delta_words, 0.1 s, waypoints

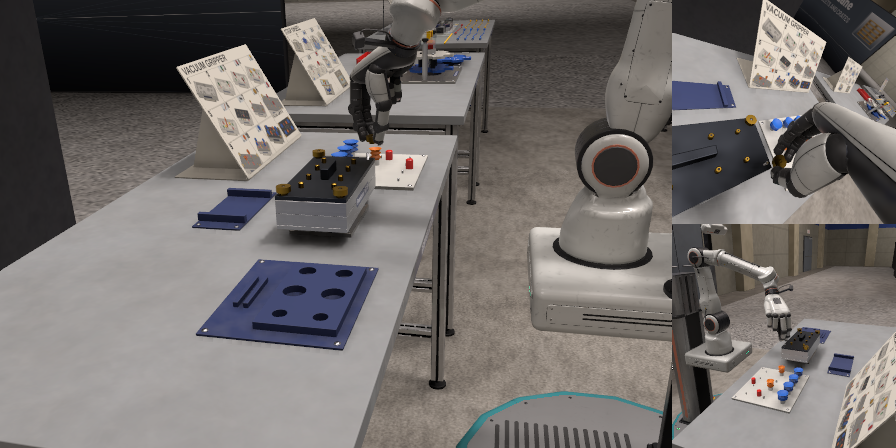R 62 329 1333, 0 100 1, -45 -1 90, 17, tips 21 46 176, 33 86 178, 9 84 177, -14 60 80, -31 59 72. Base. Camera 468, -1 37 93, 100 4 0

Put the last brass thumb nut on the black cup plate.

R down 1 tipaway 0 close 14t501511497i499494499m500496499r500500500l501500501 B500500500
